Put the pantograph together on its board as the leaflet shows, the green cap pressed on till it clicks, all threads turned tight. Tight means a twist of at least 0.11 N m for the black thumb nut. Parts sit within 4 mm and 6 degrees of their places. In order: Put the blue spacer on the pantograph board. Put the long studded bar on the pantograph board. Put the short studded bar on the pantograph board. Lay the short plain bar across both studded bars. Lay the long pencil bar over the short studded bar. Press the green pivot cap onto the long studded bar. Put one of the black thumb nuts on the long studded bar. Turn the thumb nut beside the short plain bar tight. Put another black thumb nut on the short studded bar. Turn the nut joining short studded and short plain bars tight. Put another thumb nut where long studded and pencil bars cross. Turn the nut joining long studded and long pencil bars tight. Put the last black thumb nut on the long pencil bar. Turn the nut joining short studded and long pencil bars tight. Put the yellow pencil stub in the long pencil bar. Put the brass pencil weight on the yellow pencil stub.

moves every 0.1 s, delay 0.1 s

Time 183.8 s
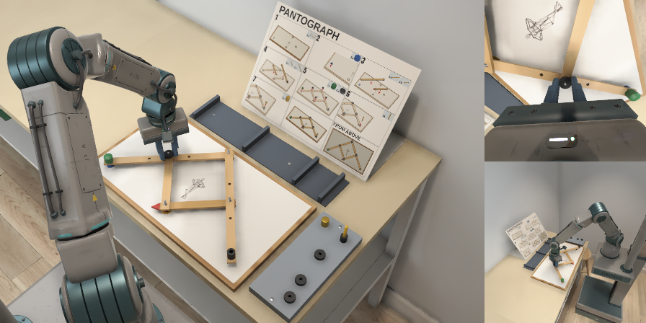C549 R453754474501600500406501467023e424634417

hold
hold
R500501500500500500510
hold
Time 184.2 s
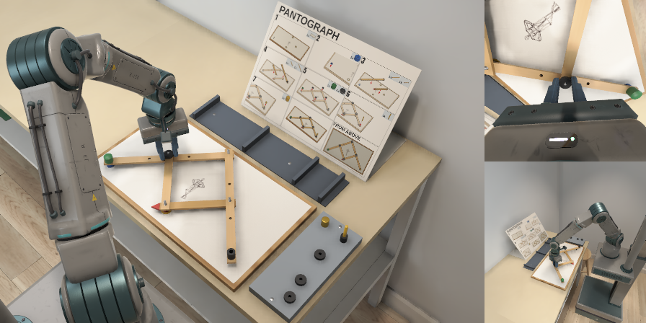C549 R453754474501600500405501468024e424635417

hold
hold
R501494498
R504485495500498500500
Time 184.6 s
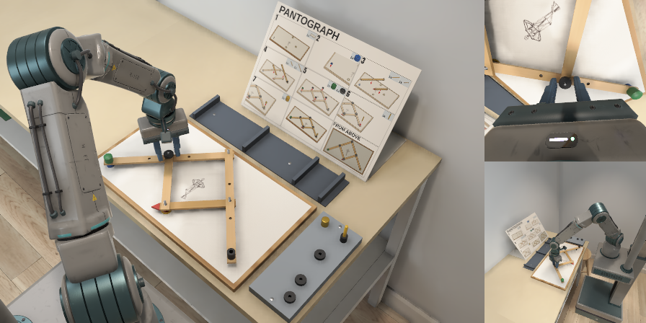C549 R453754474501600500405501468033e424635418

R512481486500492500500
R523484474500484500500
R532490465500478500500
R536495459500475500500
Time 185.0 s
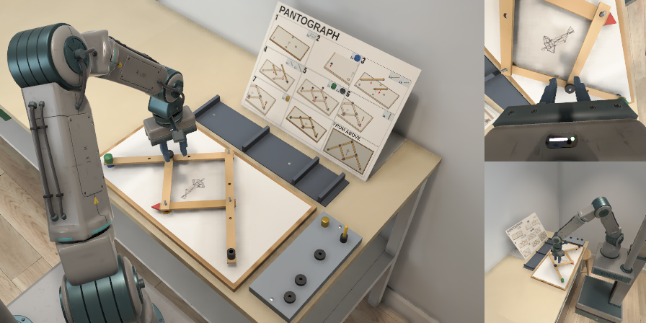C549 R460747466501600500412501453033e428629412

R537498456500474500503
R538500455500474500500
R539500456500474500500
R539500456500474500500
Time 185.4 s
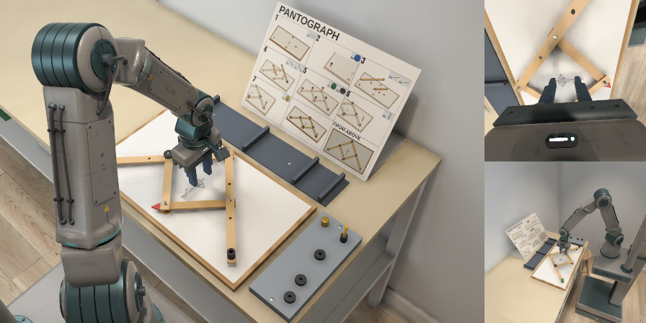C549 R477747447500600501437501423036e441621403

R538499456500474500500
R538499455499473500500
R538500455499473500500
R539500456499474500500
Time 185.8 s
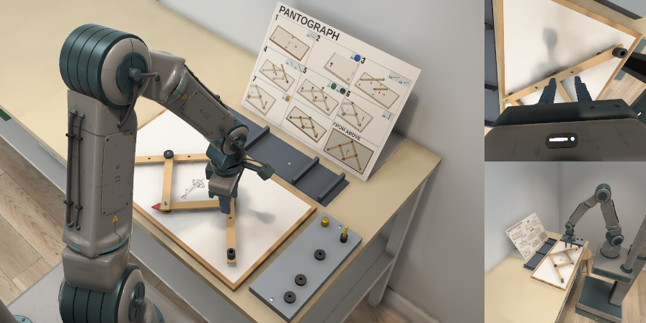C549 R494746428500600500472500404036e454617393

R538500456500474500500
R538500456500473500500
R539500455499473499503
R539500456499474499500
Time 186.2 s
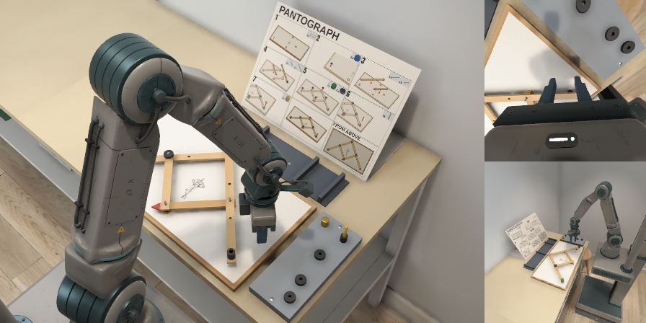C549 R510746408499600500512500401036e466616385

R536502458500475500500
R533504462500477500500
R526507470499482500500
R517510481499488499500
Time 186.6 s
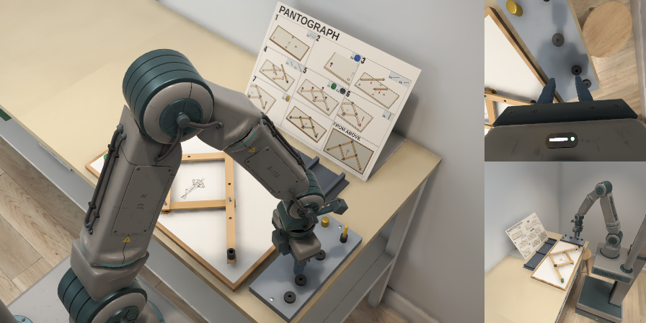C549 R526748391499600500546500411039e476617377

R508509491500494499500
R502505496500498500500
hold
hold
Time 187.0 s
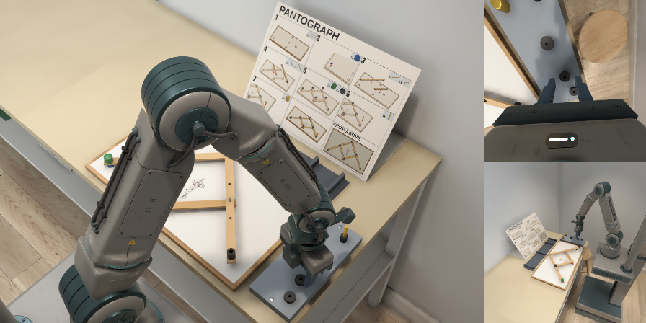C549 R529751387500600500553500415039e482619376

R500507501
R500515500
R500516500
R500512500
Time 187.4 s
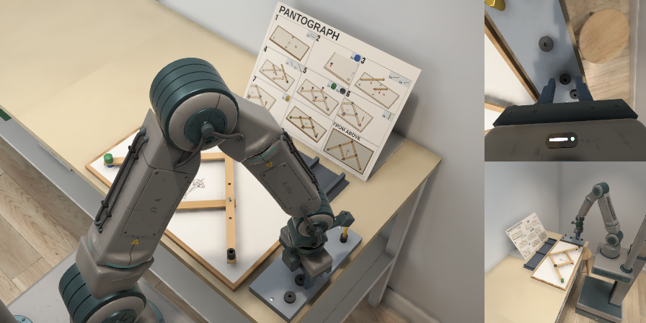C549 R529755387500600499553500415039e484620377

R500508500
R500505500
R500502500
hold
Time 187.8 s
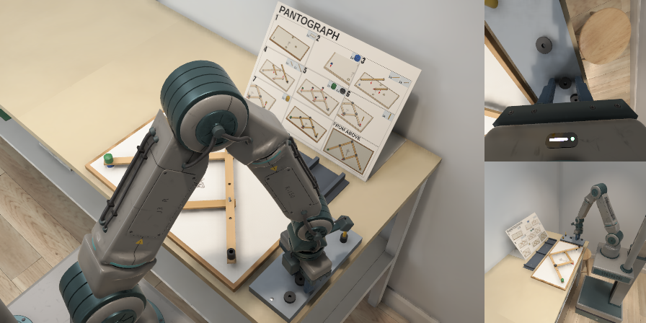C549 R529758387500600499553500415039e487622378

R500500500500500500473
hold
hold
hold
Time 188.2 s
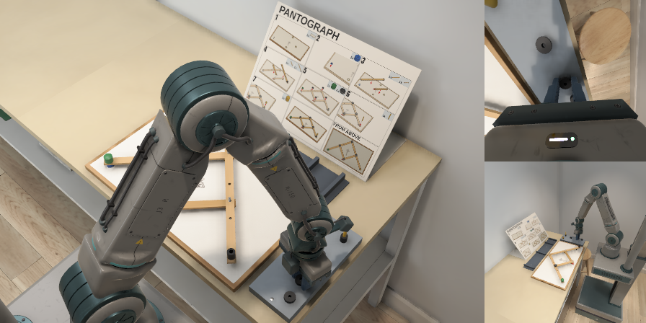C549 R529758387500600499553500415023e487623378

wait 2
R500487500
R499473501500498500500
R494469504500491500500
R488474509500480500500
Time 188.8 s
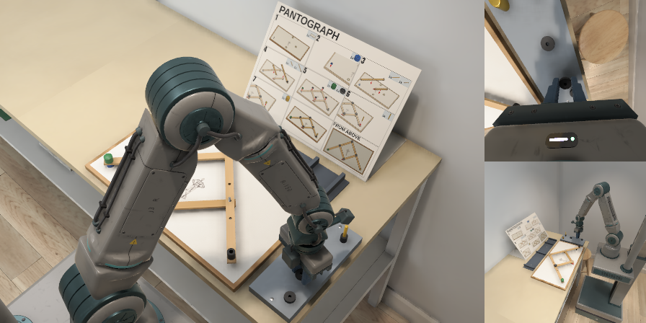C549 R529751388500600500555500417023e483620377

R478482516500465500500
R469489521500452500500
R465495523500446500500
R465498523500445500500
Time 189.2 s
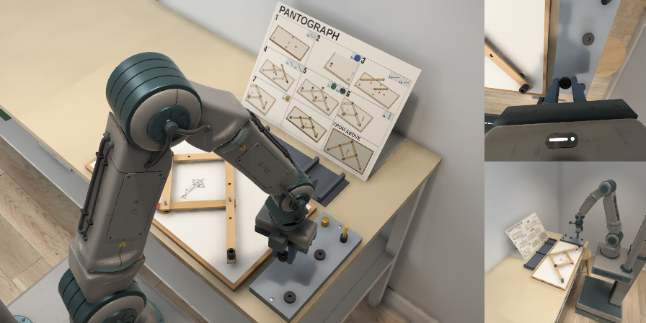C549 R518744395500600499592499461023e473614372

R465500523500446500500
R465500523500446501500
R465500523500445501500
R465500523501445501500
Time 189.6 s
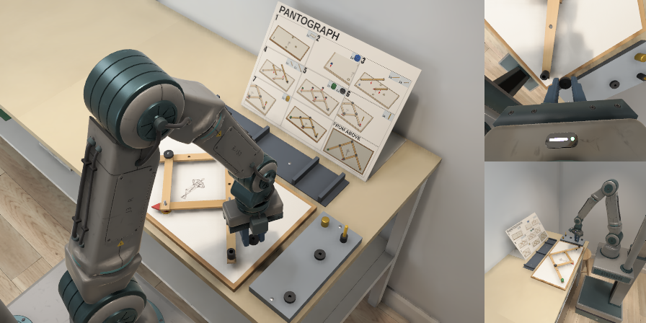C549 R502744405500600499591500542023e467612371

R464500523501446501500
R465500524500446500500
R465500523500446500500
R465500523500446501500
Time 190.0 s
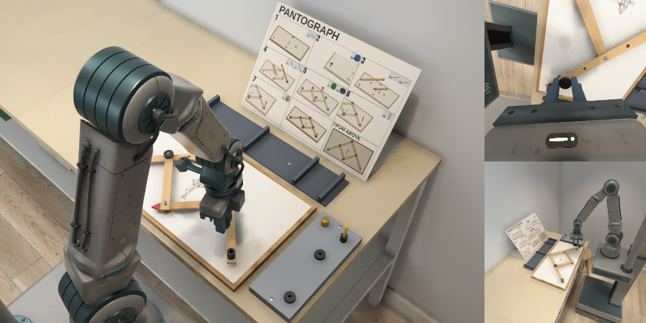C549 R487744415501600499530501595023e464612372

R465500523501445501500e496502508
R465500523501445501500
R464500523500446500500
R465501523500446500500
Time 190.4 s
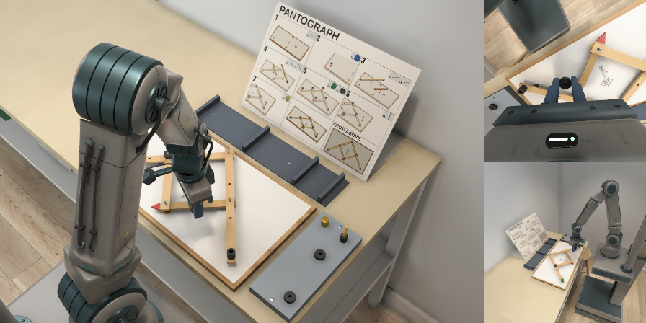C549 R471744425500600499449501586023e463612376

R465502523500446500500
R467504522501449501500
R475508517501461501500
R485510510500476500500
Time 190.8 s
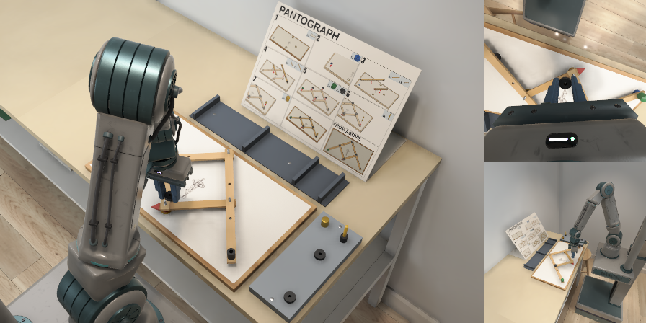C549 R457745435501600500403501526023e465615382

R493507504500489500500
R498502501
hold
hold
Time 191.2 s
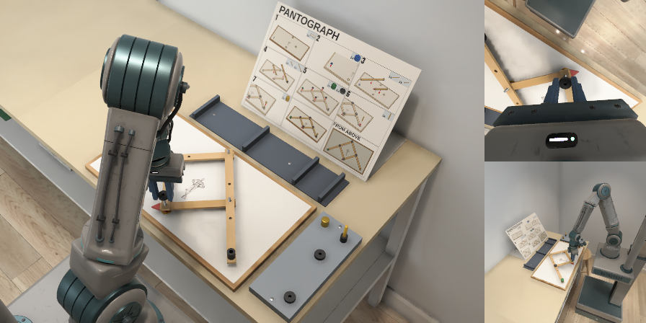C549 R454747436501600500401501511023e467617387

hold
R500502500
R501505500
R501506500
R501506500
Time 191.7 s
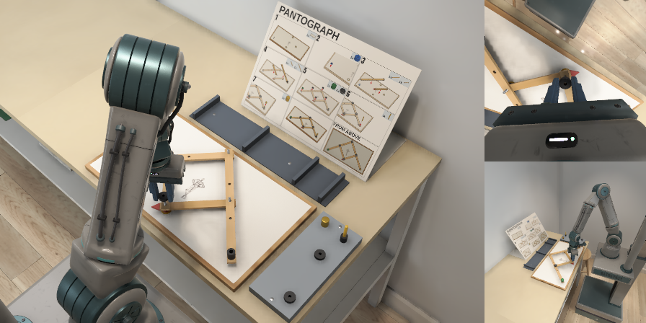C549 R454749436501600500401501511023e468618388

R500505500
R500505500
R500506499
R500506499
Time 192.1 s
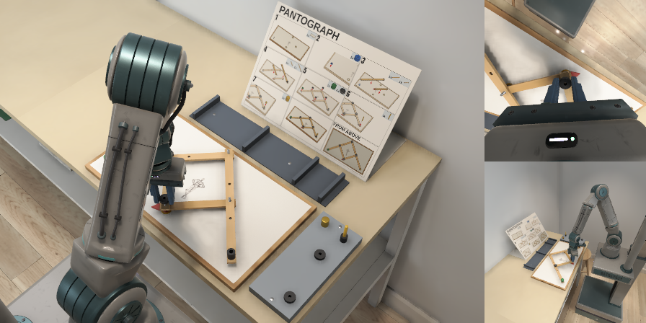C549 R454751436501600500401501511023e468619390

R500505500
R500505500
R500504500
hold
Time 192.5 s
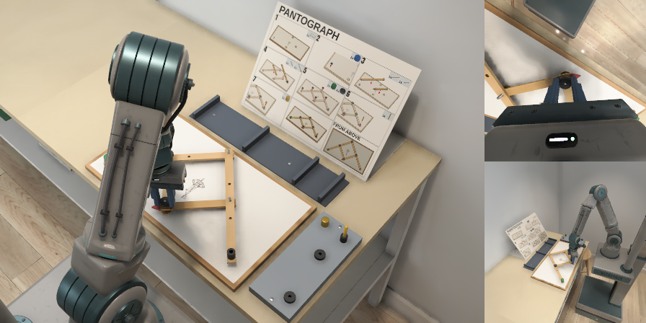C549 R454753436501600500401501511023e469620392

R500500500
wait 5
R500500500500518500500
R500500500500537500500
R500501500500550500500
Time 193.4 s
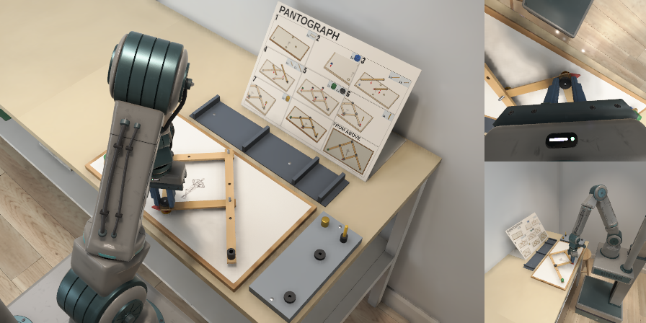C549 R454753436501600500402501521023e468620393

R500501500500556500500
R500501500500558500500
R500501500500559500500
R500501500500559500500
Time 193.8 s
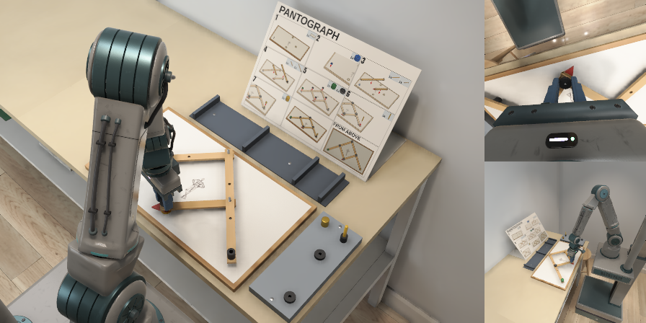C549 R454753436501600500448500585023e461618393

R501501500500559500500
R501501500500559500500
R501501500500559500500
R501501500500559500500
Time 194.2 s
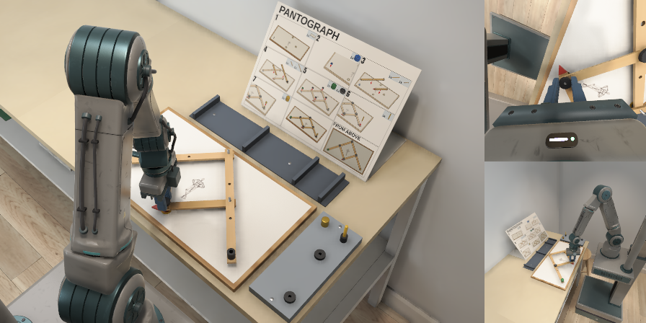C549 R454753437501600500534499594023e454617394

R501501500500559500500
R501501499500559500500
R501501499500559500500e481501504
R501501499499559500500
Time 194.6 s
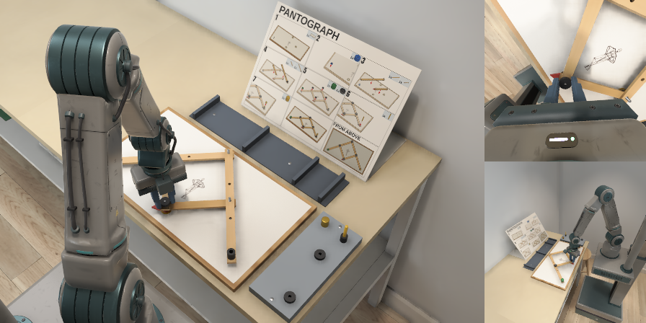C549 R454753437501600501595499532023e447617395

R501501499499559500500
R501501499500559500500
R500501499500559499500
R500501499500559499500
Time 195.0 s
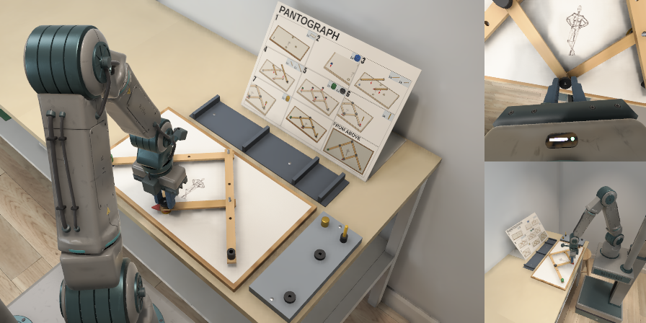C549 R454753437500600500584500446023e440618396

R500501499500559500500
R500501499500559500500
R500501500500559500500
R500501500500558500500
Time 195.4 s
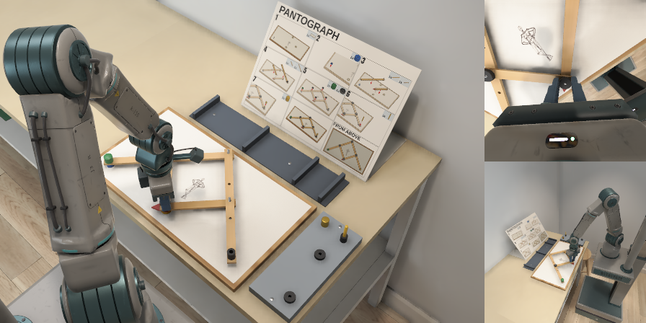C549 R454753436500600500511500401023e433619397

R500501500500558500500e476507505
R500501500500559499500
R500501500500559499500
R500501500501559500500
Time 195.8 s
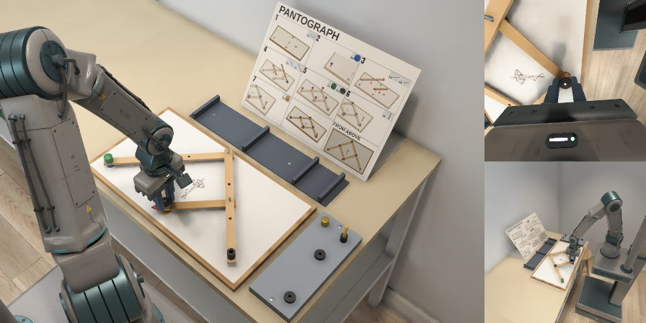C549 R454753436500600500430500429023e423621399

R500501500501557500500
R500501499500548499500
R500501500500537499500
R500501500500527500500
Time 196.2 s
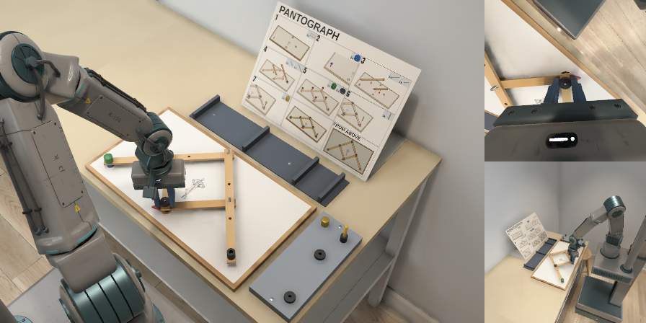C549 R454753436501600500400501504023e414625400

R500501500500519500510
R500501500500511500500
hold
hold
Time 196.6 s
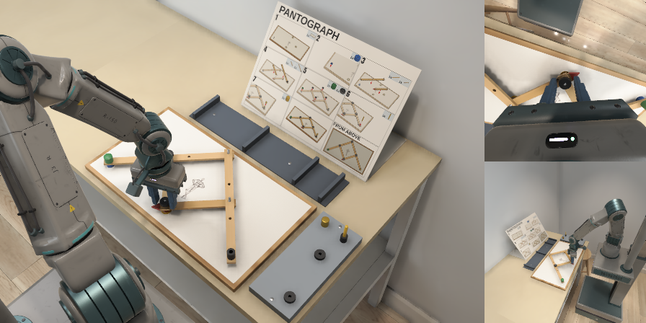C549 R453754436500600500406500534033e410627401

R501500499500496500500
R501500499499481500500
R500499500499464500500
R500499500500451500500
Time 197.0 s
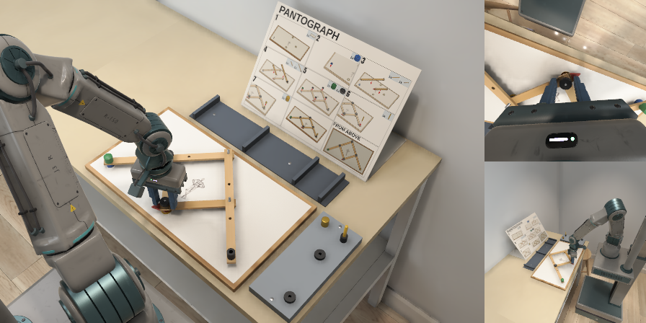C549 R454754436501600500403501523033e411626401

R500499500500444500500
R501499500500442500500
R500500500500441500500
R500500500500441500500
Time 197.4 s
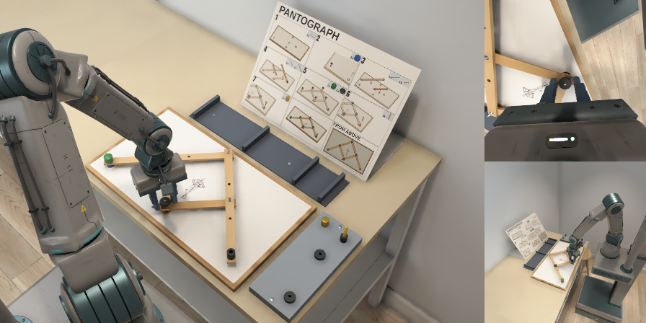C549 R454753436501600500416501446033e421622399

R500500500499441500500
R500500500499441500500e516496498
R500500500500441501500
R500500500500442501500
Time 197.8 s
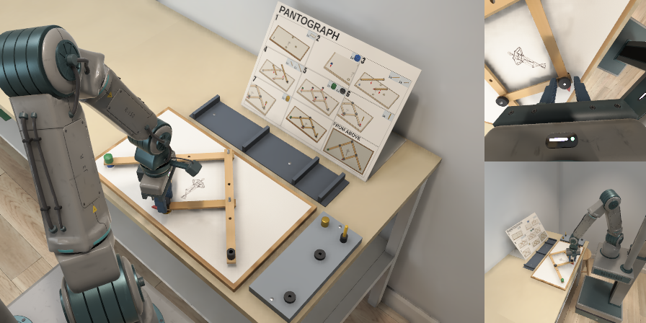C549 R454753436501600500490500401033e430619398

R501500500500442500500
R500499501500441500500
R500499500499441500500
R500500500499441500500
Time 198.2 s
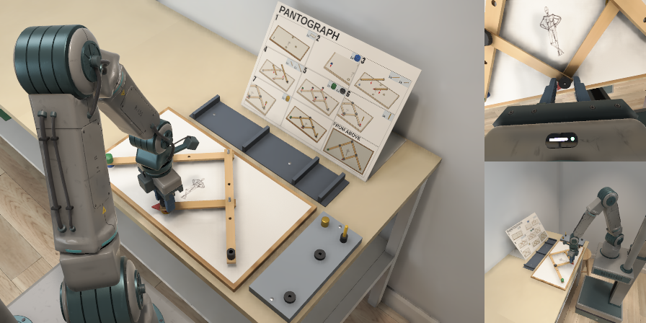C549 R454753437500600500571500430033e438618397

R500500500500441500500
R500500500500442500500
R500500500500442500500
R499500500500441500500
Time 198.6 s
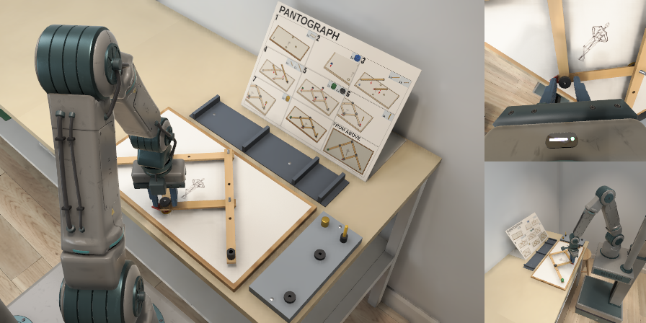C549 R454753436501600500599499511033e445617396

R500500500500441500500e512500498
R500500500500441500500
R500500500500441500500
R500500499500442500500
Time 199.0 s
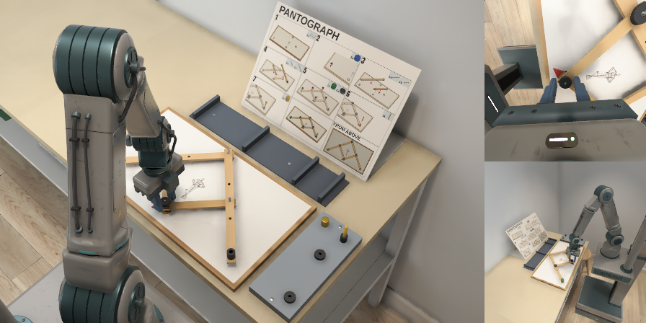C549 R454754437501600500553499585033e451617395

R500500499500442500500
R500500499500441500500
R500500500500441500500
R500500499499441500500
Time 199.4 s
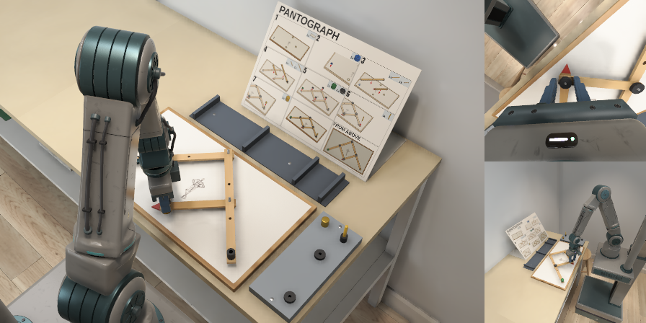C549 R454754436501600500468500595033e459618394

R500500500500443500500e515503498
R500500500500453500500
R500500499500464500500
R500500500500473500500
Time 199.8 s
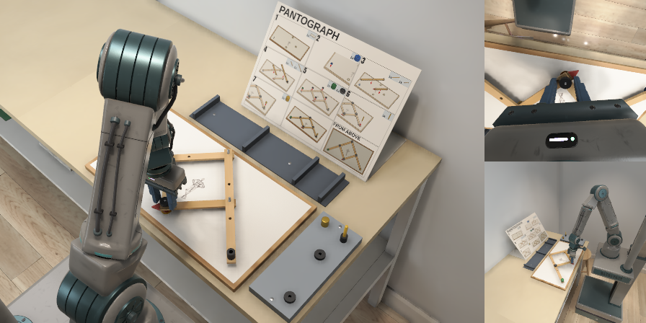C549 R454754436501600500409501541033e465619393

R500500500500480500480
R500500500500489500500
hold
hold
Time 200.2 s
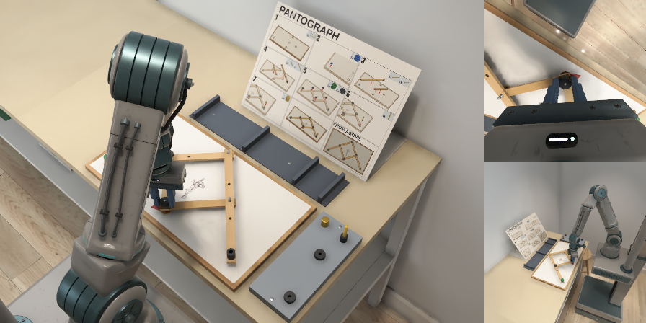C549 R454754436501600500401501510024e468620393

hold
hold
R500500500500519501500
R500501500500538501500
R500501500500550500500
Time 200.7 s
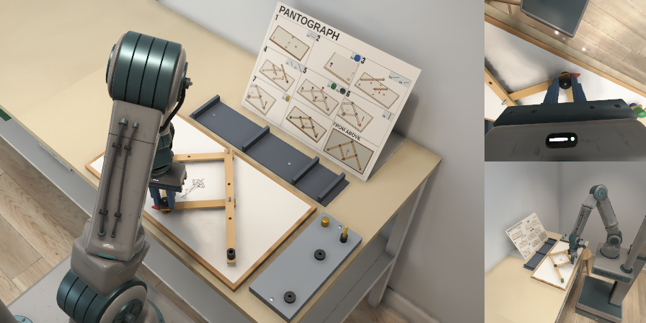C549 R454754436501600500404501529024e468620393

R500501500500556500500
R500501500500558500500
R501501500500559500500
R501501500500559500500
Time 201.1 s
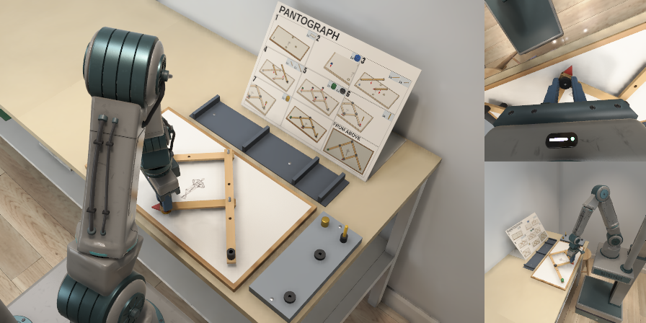C549 R454754436501600500458500591024e460618394

R501501500500559500500
R501501500500559500500
R501501500500559500500e481500505
R501501500500559500500
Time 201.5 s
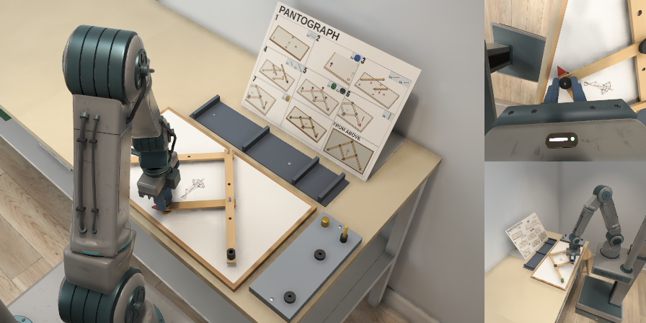C549 R454754437500600500544499590024e454618394

R501501500499559500500
R501501499499559500500
R501501499500559499500
R501501499500559499500
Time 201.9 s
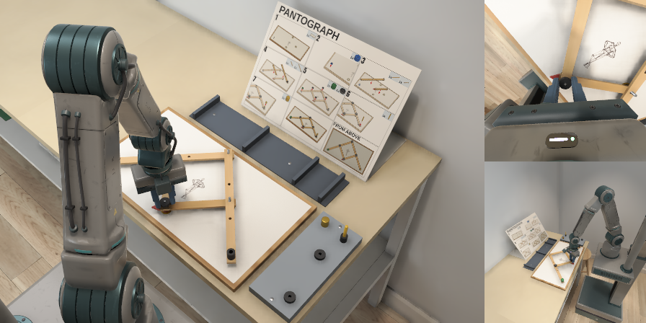C549 R454754437500600500598500522024e447617396

R501501499500559500500
R501501499500559500500
R500501499500559500500
R500501499500559500500
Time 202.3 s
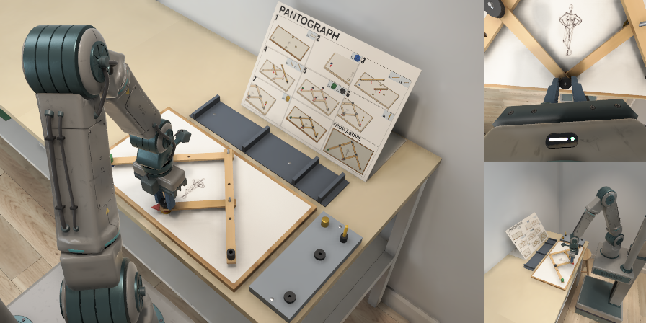C549 R454754437500600500578500437024e440618397

R500501499500558500500e478504505
R500501499499558500500
R500501499499559499500
R500501500500559499500
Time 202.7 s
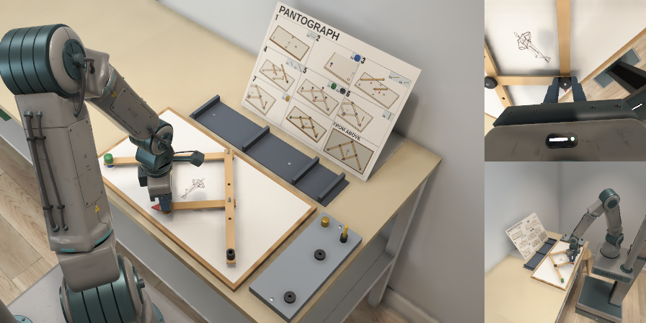C549 R454754436500600500500500400024e431619398

R500501500501559500500
R500502500501559500500
R500502500500559500500
R500501500500559500500
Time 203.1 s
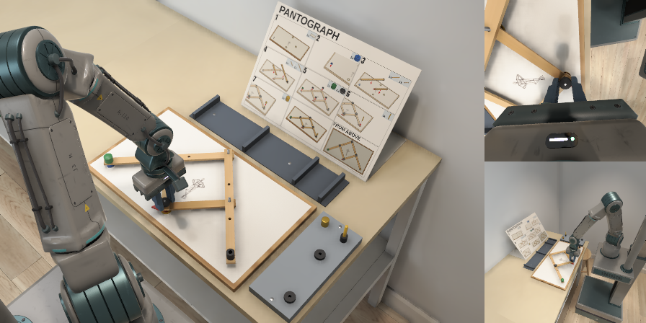C549 R454754436500600500422500437024e423621399

R500501500500557500500
R500501499500547500500
R500501500500536500500
R500501500500527500500
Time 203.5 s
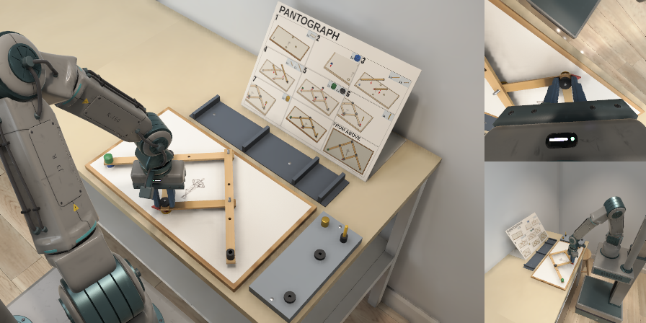C549 R454754436500600500400500510024e413625401

R500501500500520500510
R501501500500511500500
hold
hold
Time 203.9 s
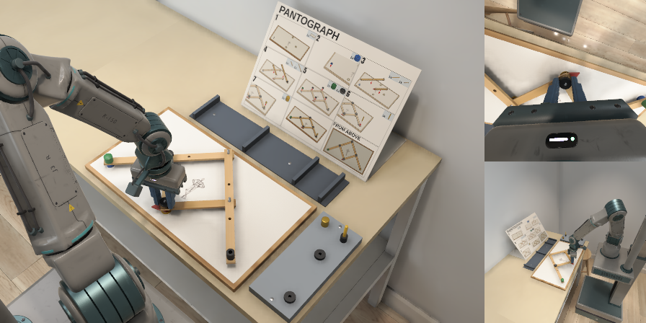C549 R454754436501600500406500535024e410627402

hold
hold
R500501500500496500500e498502501
R500500499500481500500e504498499
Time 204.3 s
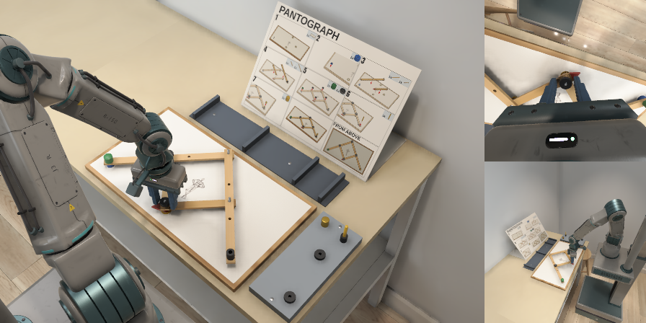C549 R454754436501600500406500534034e410627402

R500500499499464500500
R501499500499451500500
R500499500500444500500
R500499500500442500500
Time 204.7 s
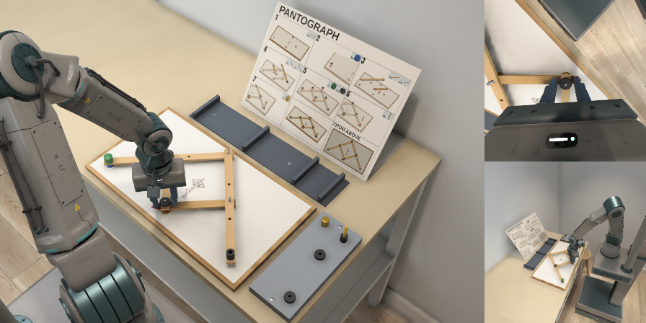C549 R454754436501600500403501476034e414625401

R501499500500441500500
R500500500500441500500
R500500500499441500500
R500500500499441500500
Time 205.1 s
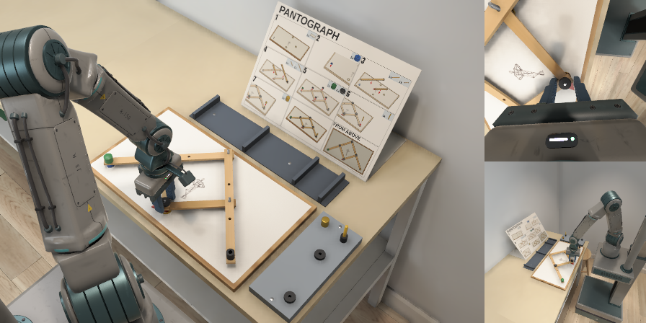C549 R454754436501600500458501409034e425621399

R500500501500441501500
R500499500500442501500
R501499500500442500500
R500500500499441500500
